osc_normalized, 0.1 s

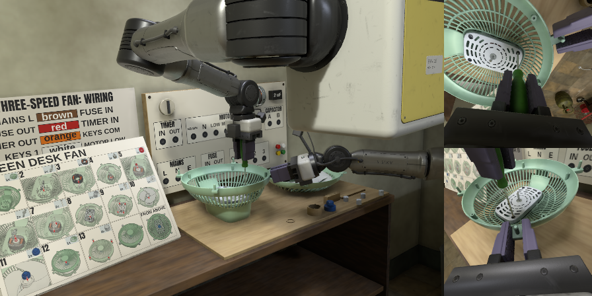R 405 -156 133, 74 62 -26, 65 -76 0, 16. L 460 -88 197, 0 0 -100, -100 -8 0, 21. Base. Camera -314 591 431, 77 -60 -20, -62 -78 -6

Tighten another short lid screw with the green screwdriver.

[0.000, 0.000, 0.000, 0.000, 0.000, 0.000, 0.81, -0.002, 0.003, 0.000, 0.001, 0.000, -0.357, 0.72, 0.000, 0.000, 0.000]
